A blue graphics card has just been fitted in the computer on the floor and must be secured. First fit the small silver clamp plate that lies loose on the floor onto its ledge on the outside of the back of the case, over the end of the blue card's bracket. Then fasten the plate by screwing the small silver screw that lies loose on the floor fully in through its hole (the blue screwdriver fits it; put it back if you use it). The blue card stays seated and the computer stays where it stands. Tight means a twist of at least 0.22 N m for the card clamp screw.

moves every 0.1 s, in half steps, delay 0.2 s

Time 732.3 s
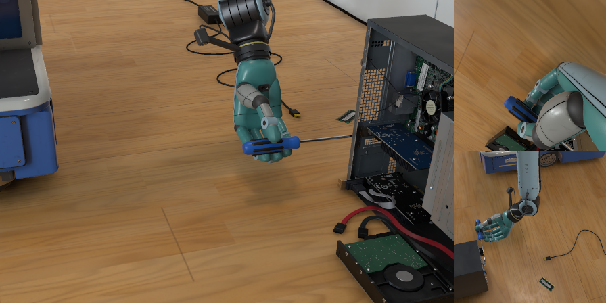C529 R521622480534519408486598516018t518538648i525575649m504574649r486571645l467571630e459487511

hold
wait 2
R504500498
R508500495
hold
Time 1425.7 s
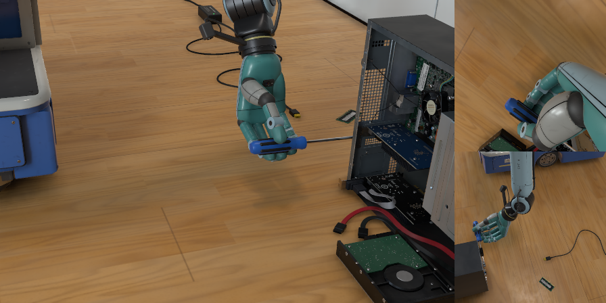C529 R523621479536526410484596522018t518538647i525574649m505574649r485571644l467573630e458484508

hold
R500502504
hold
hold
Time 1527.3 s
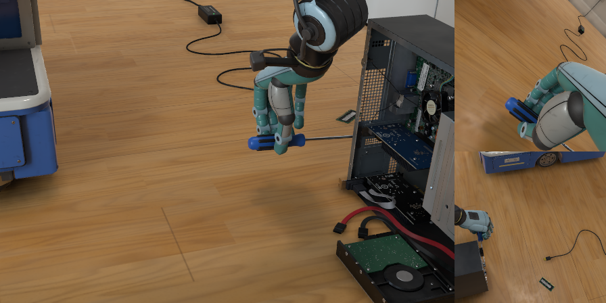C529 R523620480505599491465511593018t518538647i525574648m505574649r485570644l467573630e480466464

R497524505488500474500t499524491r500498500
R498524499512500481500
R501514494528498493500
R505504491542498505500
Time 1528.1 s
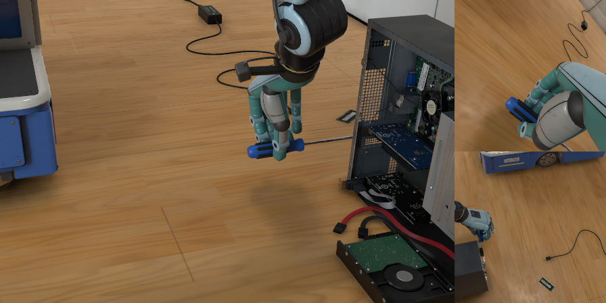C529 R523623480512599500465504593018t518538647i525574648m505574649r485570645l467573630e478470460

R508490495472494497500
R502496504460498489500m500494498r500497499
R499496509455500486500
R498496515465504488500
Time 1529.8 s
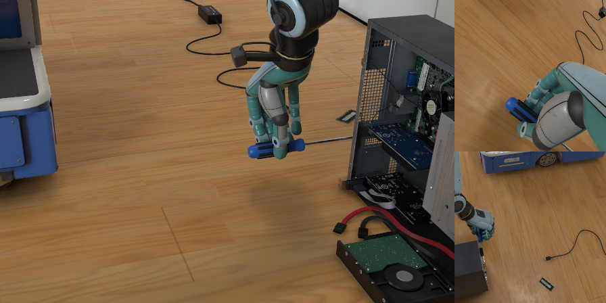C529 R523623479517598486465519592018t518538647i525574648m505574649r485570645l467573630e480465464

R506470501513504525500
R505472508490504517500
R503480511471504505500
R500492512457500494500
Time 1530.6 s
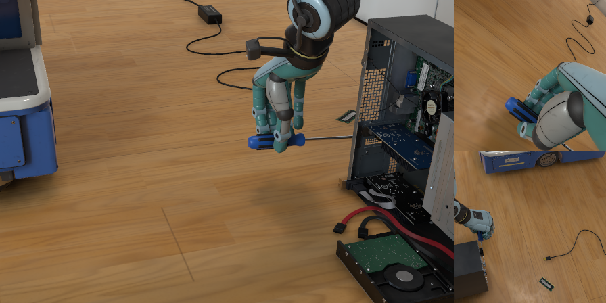C529 R523620480508598482466520592018t518538647i525574648m505574649r485570645l467573630e481461469

R503514488529496495500
R505504489541496506500
R507498488545498511500
R507490488533494515500
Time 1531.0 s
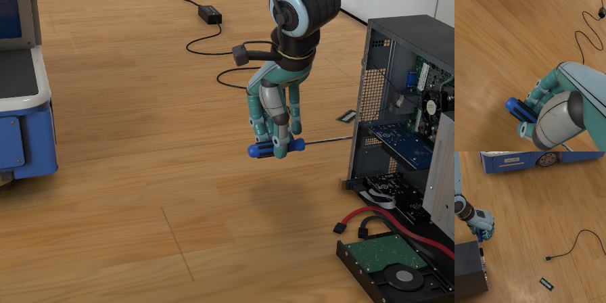C529 R523623479516598487465519592018t518538647i525574648m505574649r485570645l467573630e479465464

R510482487516492517500
R508482491491492511500
R506488499471496501500
R501494506459498491500e530430554
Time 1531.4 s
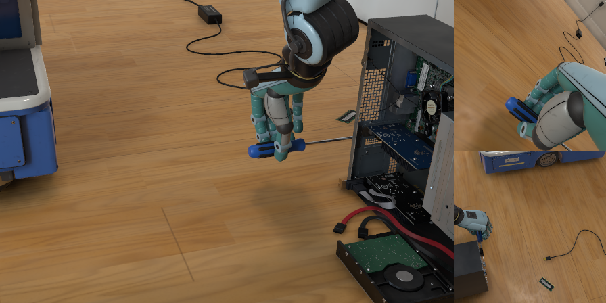C529 R524622478509600503462501592018t518538647i525574648m505574649r485570645l467573630e477472459

R498496511456500484500
R498498515466504486500
R497500517479510489500
R498500515
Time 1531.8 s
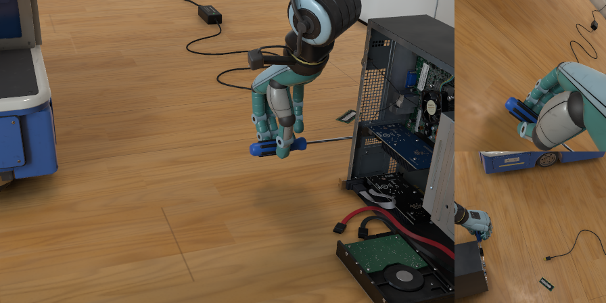C529 R524621478512598484461520590018t518538647i525574648m505574649r485570645l467573630e481462467

hold
hold
hold
hold
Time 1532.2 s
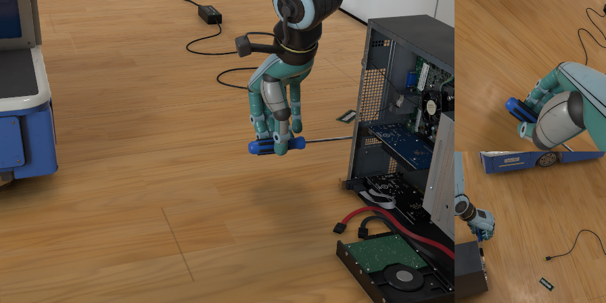C529 R523621479515596477466527590018t518538647i525574648m505574649r485570645l467573630e482460470

R504496493499496502500
R507494488502490504500
R508494484514490508500
R508494484528494512500t499523492i500486496r500496498
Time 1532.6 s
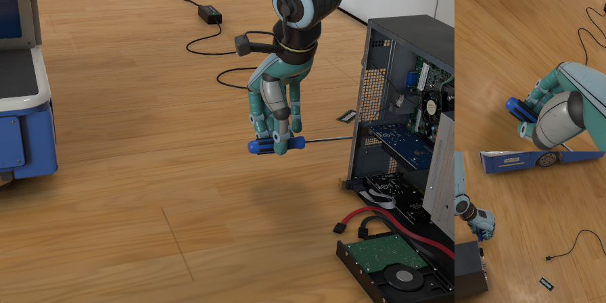C529 R523621479515596477464527590018t518538647i525574648m505574649r485570645l467573630e482460469

R507496485540498515500
R506498490544502516500
R499504506536510506500
R495508520523520498500
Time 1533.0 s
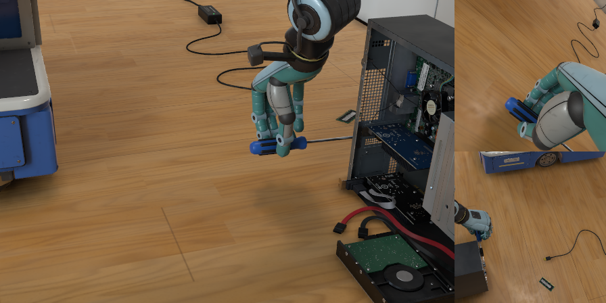C529 R524621478508599494461509591018t518538647i526574649m505574649r484570644l467573630e480467462

R493508526496520491500
R495506520475514487500
R498502515459506486500
R499498509456500487500
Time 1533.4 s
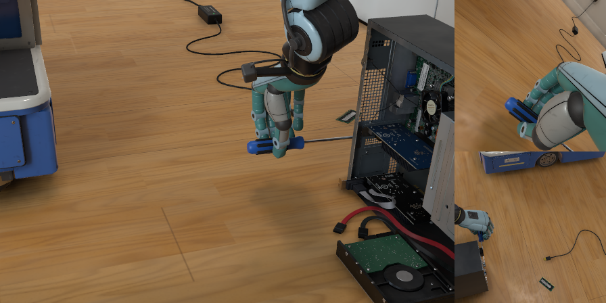C529 R523622481509600497469505595018t518538647i526574649m505574649r484570644l467573630e479468461

R503492495465490492500
R508486479478480501500
R511486474502480508500
R511490479524486515500
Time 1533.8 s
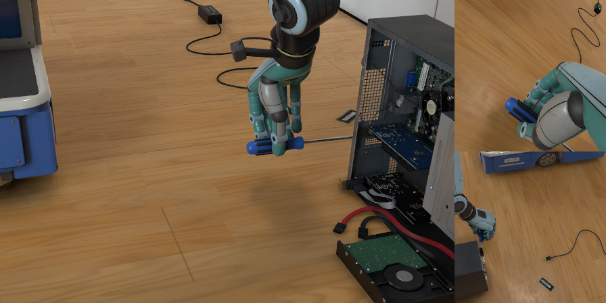C529 R523622480515597479467525591018t518538647i526574649m505574649r484570644l467573630e482460469

R508494484539494517500
R506498490544500516500
R499502506536510506500
R495508520521520496500
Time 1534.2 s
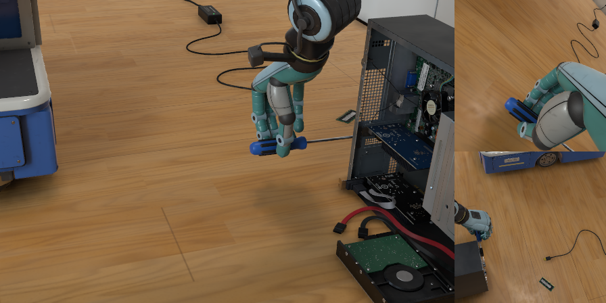C529 R524620478508600494460509591018t518538647i526574649m505574649r484570644l467573630e479468462

R493508526496520491500
R495506520475514487500
R496502514461506488500r501498499
R499498509456500487500
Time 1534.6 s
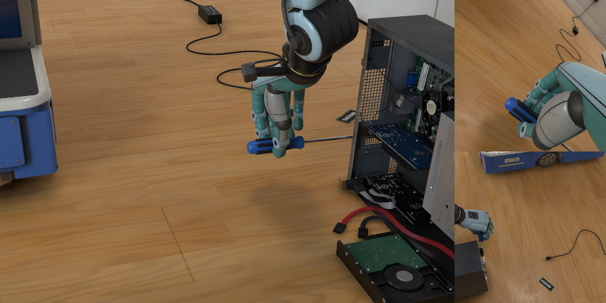C529 R523622481510600497469505595018t518538647i526574649m505574649r484570644l467573630e479468461

R503492495464490494500
R507488481478480501500
R511488474502480508500
R509490477523486512500
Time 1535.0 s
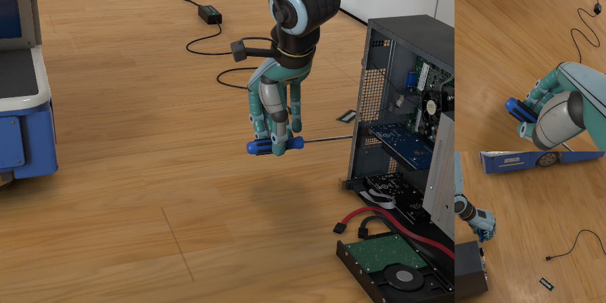C529 R523621480514597479467525591018t518538647i526574649m505574649r485571644l467573630e481460469

R508494484537494516500
R505498489544500516500
R502508497536502506500
R499516502523506493500
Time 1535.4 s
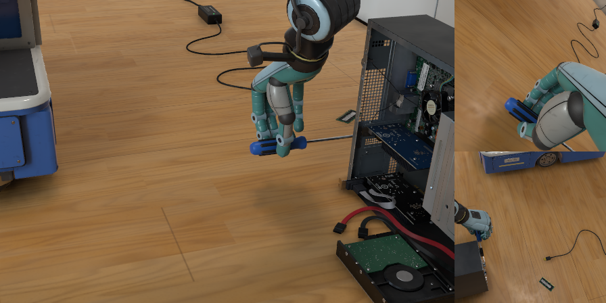C529 R524621478508599494460509591018t518538647i526574649m505574649r485571644l467573630e479468462

R496518507499506486500
R498512508478506482500
R496504510462504481500
R498498511456502484500
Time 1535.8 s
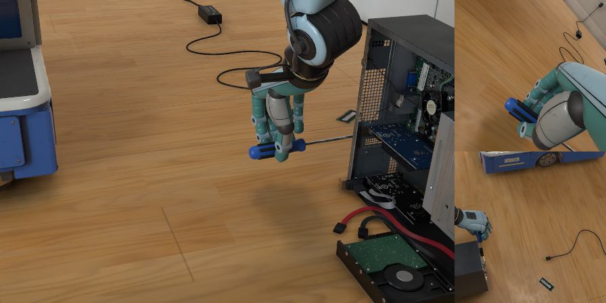C529 R523623479512599499463505593018t518538647i526574649m505574649r485571644l467573630e478470460

R498490511462502493500
R501484510476504501500
R500484507487504506500
hold
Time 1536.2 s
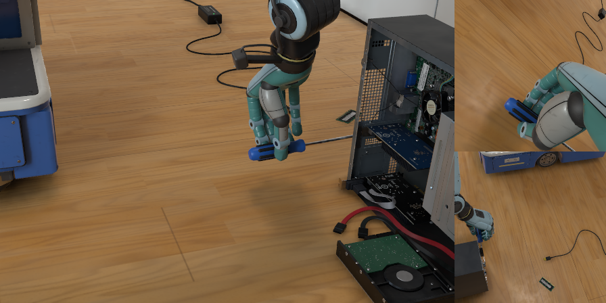C529 R523622479517596479466526590018t518538647i526574649m505574649r485571644l467573630e481461468

hold
hold
hold
hold
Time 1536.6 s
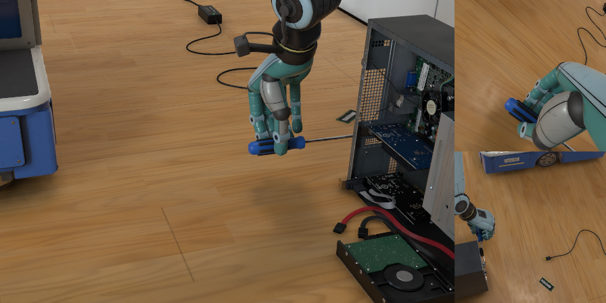C529 R523621479515596477466527590018t518538647i526574649m505574649r485571644l467573630e482460469

R497500501i498486495m501493497r500498499
R494500499
R492500498
hold
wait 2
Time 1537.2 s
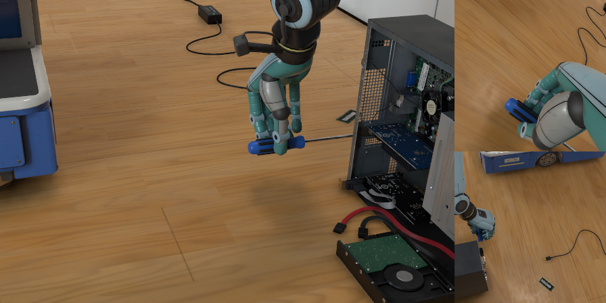C529 R523621479515596477466527590018t517538647i525574649m506574649r485571644l467573630e482459469

hold
hold
R503500499498500499500t501524491
hold
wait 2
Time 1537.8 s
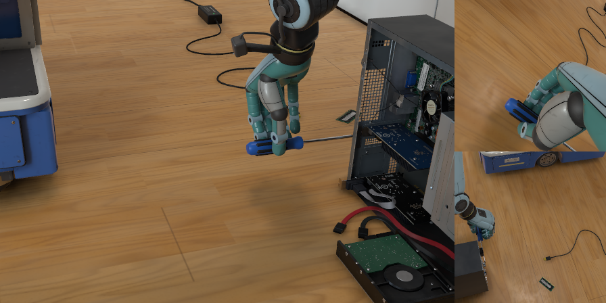C529 R523621479515596476466528590018t517538647i525574649m506574649r485571644l467573630e482459469

R500498500
hold
hold
hold
R501500498
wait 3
R500498500
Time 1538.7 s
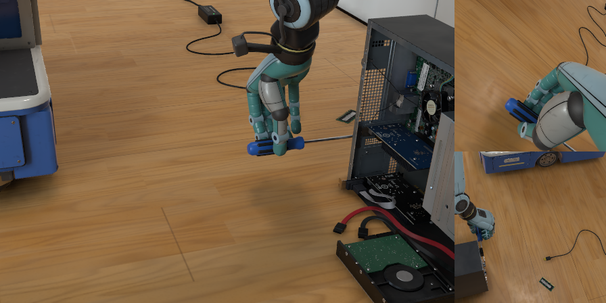C529 R523621479515596476466528590018t517538647i525574649m506574649r485571644l467573630e482460469

hold
R504498500
R508498502
Rt502524492m500493497r500498500
hold
R504498500
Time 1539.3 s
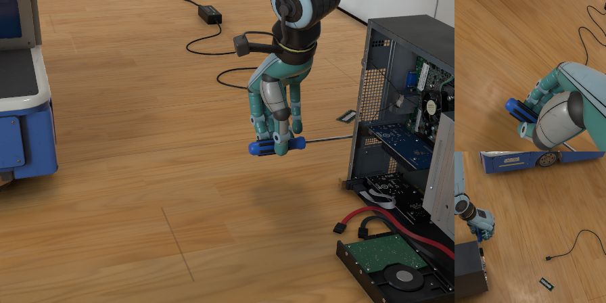C529 R523621479515596476466528590018t518538647i525574649m506574649r485571644l467573630e482460470

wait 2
R506498494500496500500
R506498490500494500500
R505498491489494495500
R504500498476496490500
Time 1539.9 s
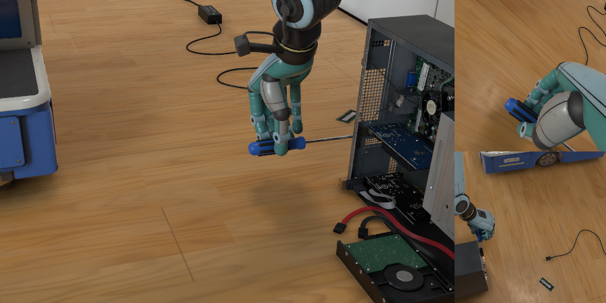C529 R523621479515596476465528590018t518538648i525574649m506574649r485571644l467573630e481460469

R501500506463498487500
R501502510462502486500
R498498522470512488500
R497498531485520493500
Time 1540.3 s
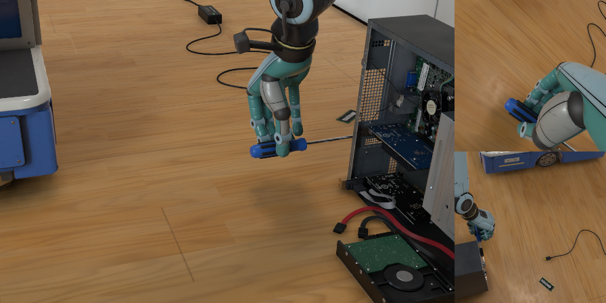C529 R524622478520592466465539585018t518538648i525574649m506574649r485571645l467573630e482457475

R498496527506520501500
R501494514526514507500
R504494500540508511500
R507494493546502509500
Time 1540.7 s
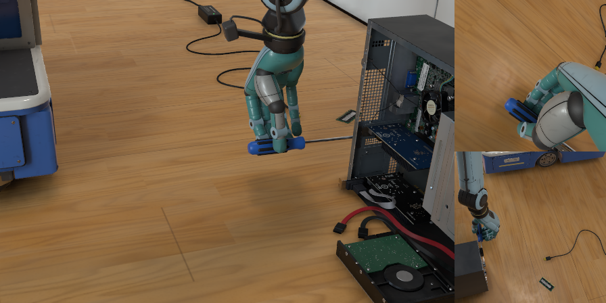C529 R523621481519589458473546584018t518538648i525574649m506574649r485571645l467573630e482456479

R511496479537490509500
R512496470521478504500
R511498474497478498500
R507500485475486491500
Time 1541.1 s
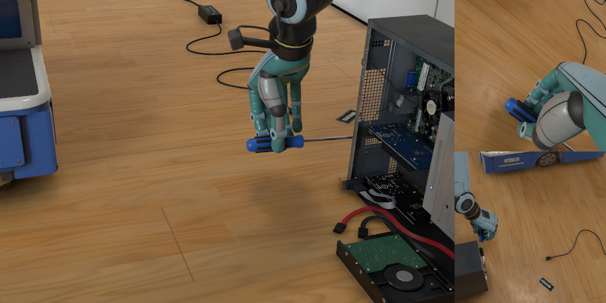C529 R523621481513596477470526592018t518538648i525574649m506574649r485571645l467573630e481460469

R503502499459494486500
R500500507456500484500
R501498514466506486500
R499498521480510490500
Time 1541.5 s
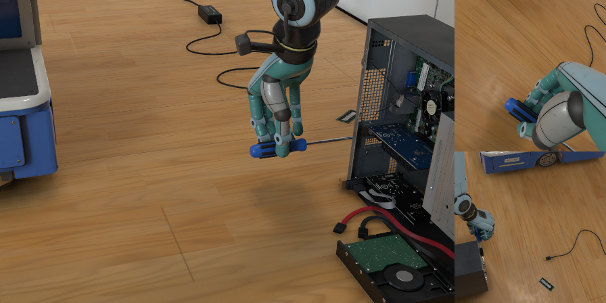C529 R524622478519593467464538586018t518538648i525574649m506574649r485571645l467573630e482458475

R498498518
R500496512495506497500
hold
hold
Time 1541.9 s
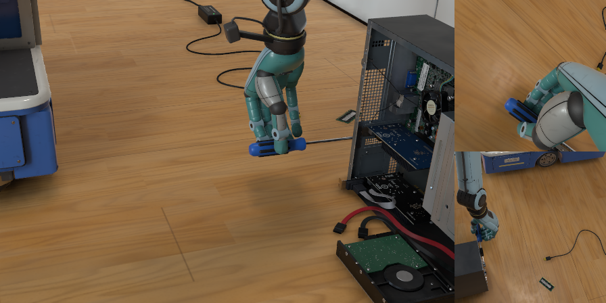C529 R523621479522587456470549582018t518538648i525574649m506574649r485571645l467573630e482456480

R503498502
hold
hold
R499498497
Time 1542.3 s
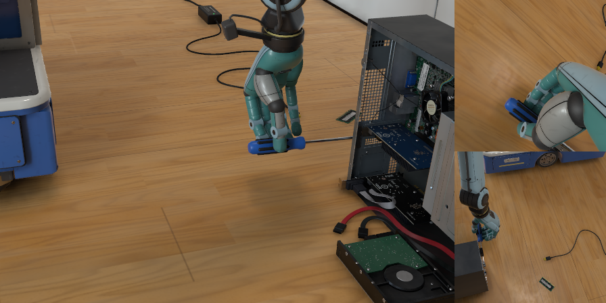C529 R523621480521587455471550582018t518538648i525574649m506574649r485571645l467573630e482456481

R497498498
R495498497
Rt501524491r501497499
hold
hold
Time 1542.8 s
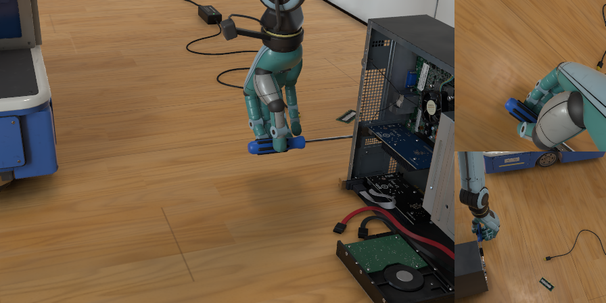C529 R523621480522587455471550582018t518538648i525574649m506574649r485571645l467573630e482455481

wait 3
R499502502502500501500
R499504502
hold
hold
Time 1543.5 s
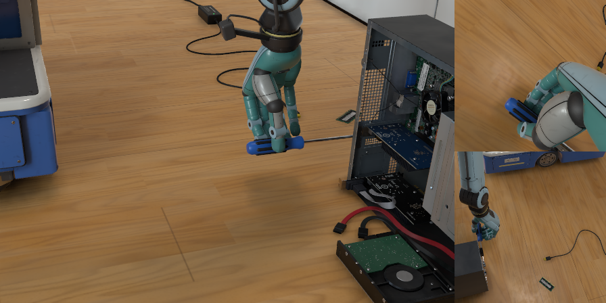C529 R522621480522587455471549582018t518538648i525574649m506574649r485571644l467573630e482456480

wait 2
R502500501
R502500504
hold
R501498503
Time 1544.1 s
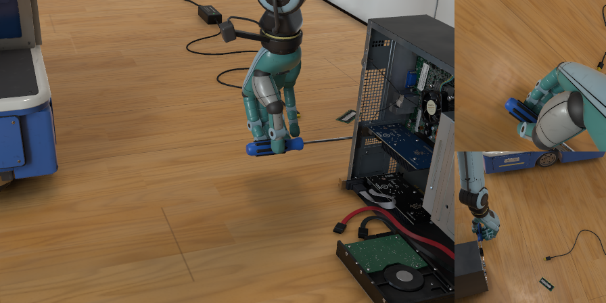C529 R522622480521587456471549582018t518538648i525574649m506574649r485571644l467573630e482456480

hold
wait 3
R503500499
R504500500
R506500501
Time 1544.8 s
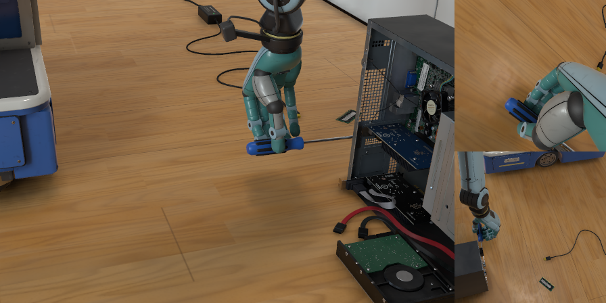C529 R523622480521587456471549582018t518538648i525574649m506574649r485571644l467573630e482456481

hold
hold
R504498500
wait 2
R503492507500504504500
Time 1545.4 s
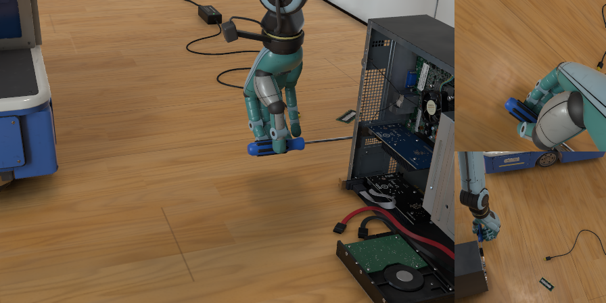C529 R523622480521587456471549582018t518538647i525574649m506574649r485570644l467573630e482457481

R504486509500506507500
R503484507512506512500
R506486499526506511500
R507490493539504512500
R506494490545500511500
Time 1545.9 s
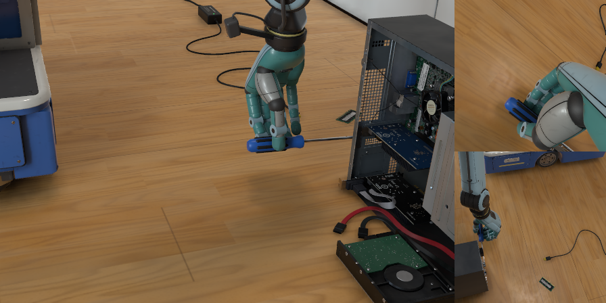C529 R523621481516589457471546584018t518538647i525574649m506574649r485570644l467573630e482457479

R507504481538490503500
R510512473525482494500e497526449
R506514478501484487500
R505510489477490484500
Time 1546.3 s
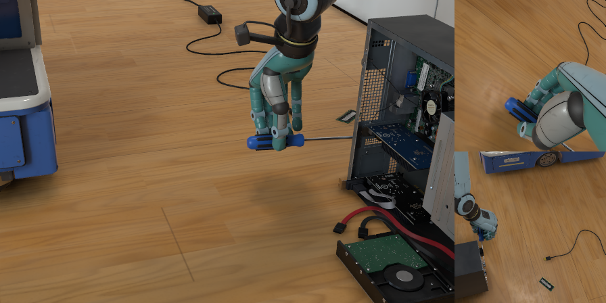C529 R523621480512596476467527591018t518538647i525574649m506574649r485570644l467573630e481461470

R502506501461496483500
R499502509456500484500
R500492519462510493500
R498484529477518502500
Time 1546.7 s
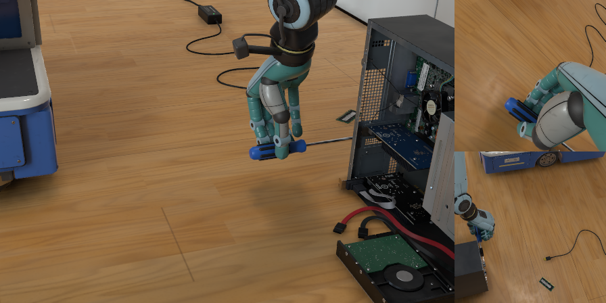C529 R524623478521592468465538586018t518538647i525574649m506574649r485570644l467573630e482458475

R500482523501518510500
R503484511524512515500
R504490500541506514500
R506492494547502512500
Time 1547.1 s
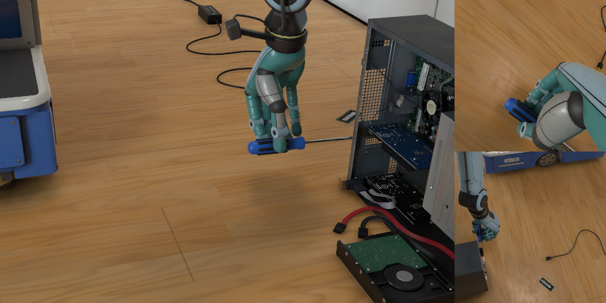C529 R523621481517589457470546584018t518538647i525574649m506574649r485571644l467573630e483456479

R508492484536494510500
R509492477519488507500
R508494484494486501500
R505498491474490493500
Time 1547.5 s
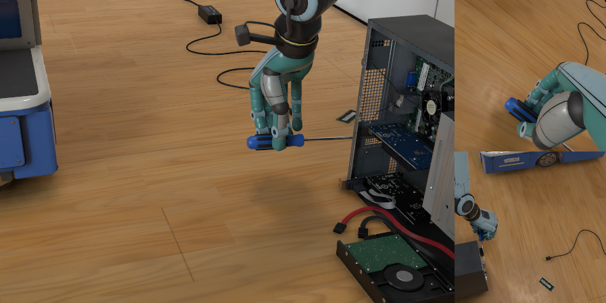C529 R523620481510596476468526591018t518538647i525574649m506574649r485570644l467573630e482460470

R501502503460494489500
R500502507456498484500
R499506513468502483500
R499510513483504482500
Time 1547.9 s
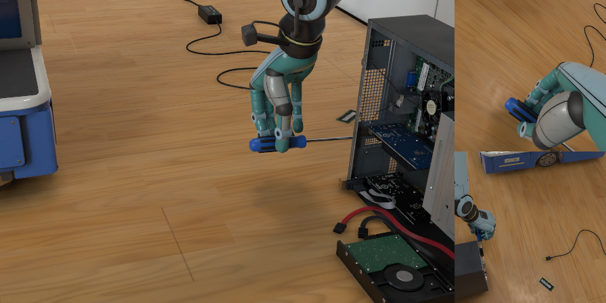C529 R524620478514593465463537585018t518538647i525574649m506574649r485571644l467573630e482458476

R498510511
R500506507498502492500
hold
hold
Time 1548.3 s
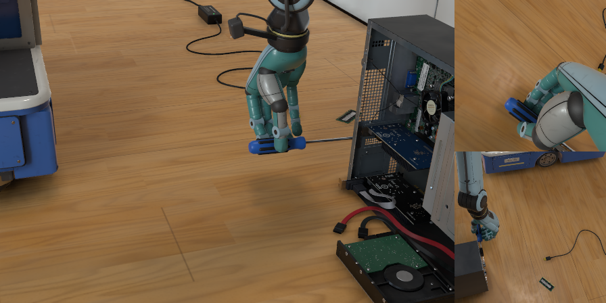C529 R523621480520587456468549581018t518538647i525574649m506574649r485571644l467573630e482456480

hold
hold
R506490499500500504500
R508484495498498511500
R508482491510498514500
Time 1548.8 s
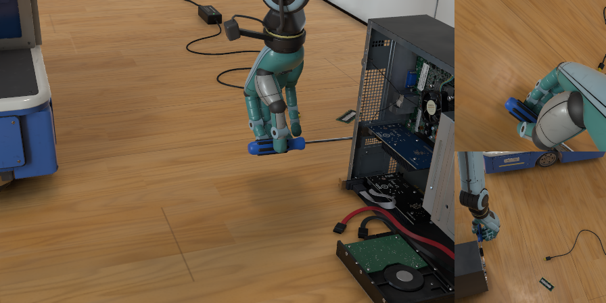C529 R523622480521587455469549581018t518538647i525574649m506574649r485570644l467573630e482456481

R506486490526498516500
R506490490540500515500
R505496491545502514500
R503510499540504499500
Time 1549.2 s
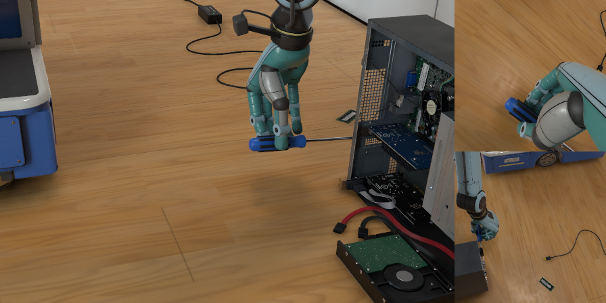C529 R523620479516590459465544583018t518538647i525574649m506574649r485571644l467573630e483456478

R500524504527508486500
R498526508502508478500
R498518508478506479500
R499508509462502481500
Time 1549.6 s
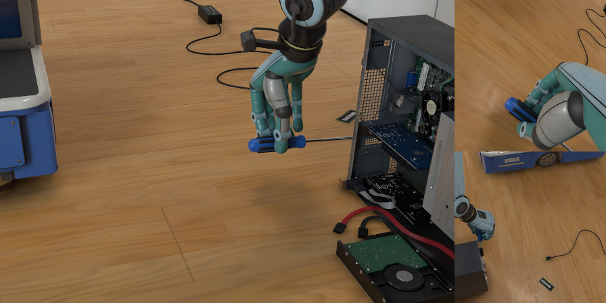C529 R523622480514597479467525591018t519538647i525574649m506574649r485570644l467573630e481461469

R499500509455502486500
R504486505463496499500
R508472498477494511500
R510470492500494519500
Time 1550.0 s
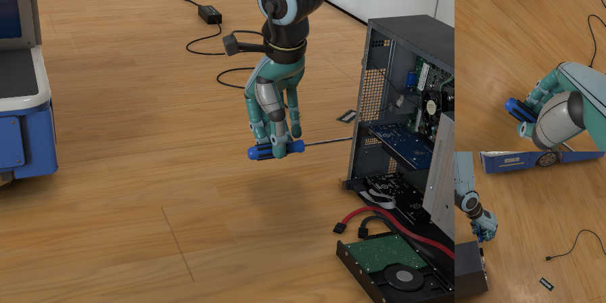C529 R523623480522590462471544585018t519538647i525574649m506574649r485570644l467573630e482457478

R509476489521496520500
R507486488536500518500
R507492493544502516500
R502500504535508508500
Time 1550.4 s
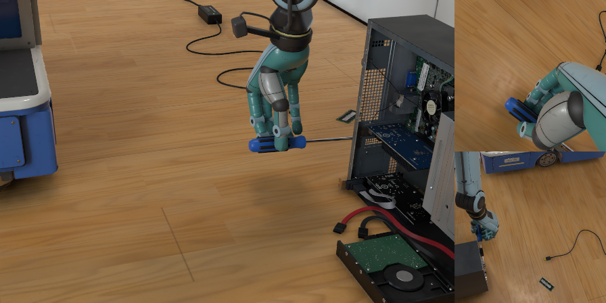C529 R524620479515591462465541584018t519538647i525574649m506574649r485570644l467573630e483457476

R499506513522514499500
R497508517496514491500
R498508515475510487500t499524491i500485495r500499500
R497504512461504488500
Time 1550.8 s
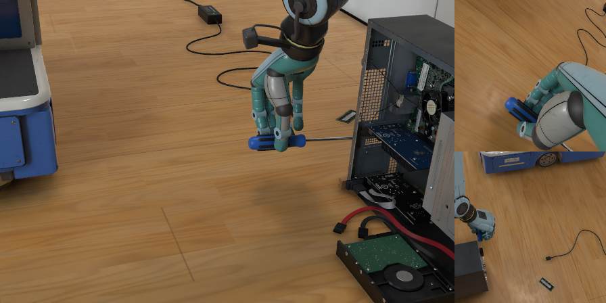C529 R523620480510597477467525591018t519538647i525574649m506574649r485570644l467573630e482460470

R499502509456500487500
R502502501465494488500
R503504495480488490500
R502502492i499486495r500497499
